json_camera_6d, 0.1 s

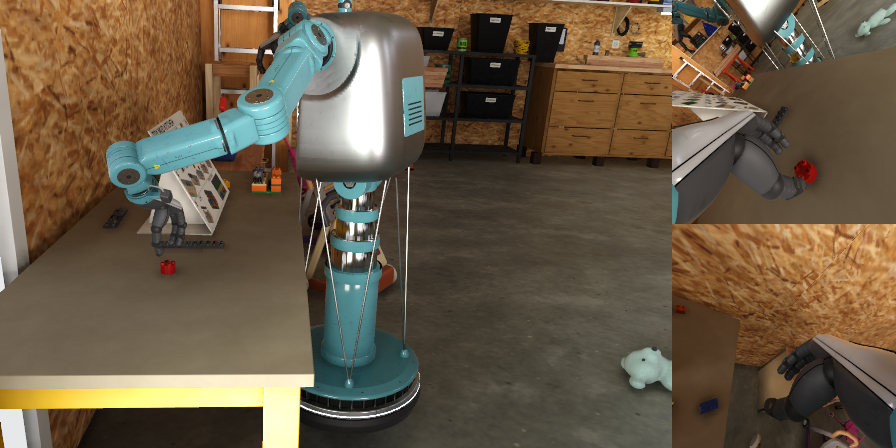R -239 -548 2056, -5 95 31, -87 -19 46, 40, tips 15 19 124, 21 74 125, 4 74 125. L -360 45 1236, -5 95 31, -29 29 -91, 48, tips 15 -15 124, 22 -78 125, 4 -78 125. Base. Camera 1223, 5 -95 -31
{"right": {"position": [-0.239, -0.548, 2.056], "rotation": [-0.493, 0.248, -0.834, -0.869, -0.194, 0.456], "gripper": 0.040, "thumb": [0.015, 0.019, 0.124], "index": [0.021, 0.074, 0.125], "middle": [0.004, 0.074, 0.125]}, "left": {"position": [-0.360, 0.045, 1.236], "rotation": [0.957, 0.136, -0.256, -0.286, 0.288, -0.914], "gripper": 0.048, "thumb": [0.015, -0.015, 0.124], "index": [0.022, -0.078, 0.125], "middle": [0.004, -0.078, 0.125]}, "base": [0.000, 0.000, 0.000]}

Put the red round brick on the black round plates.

{"right": {"position": [-0.239, -0.548, 2.056], "rotation": [-0.493, 0.248, -0.834, -0.869, -0.193, 0.456], "gripper": 0.040, "thumb": [0.015, 0.018, 0.124], "index": [0.021, 0.074, 0.125], "middle": [0.004, 0.074, 0.125]}, "left": {"position": [-0.359, 0.051, 1.238], "rotation": [0.959, 0.132, -0.252, -0.281, 0.284, -0.917], "gripper": 0.048, "thumb": [0.015, -0.015, 0.124], "index": [0.022, -0.078, 0.125], "middle": [0.004, -0.078, 0.125]}, "base": [0.000, 0.000, 0.000]}
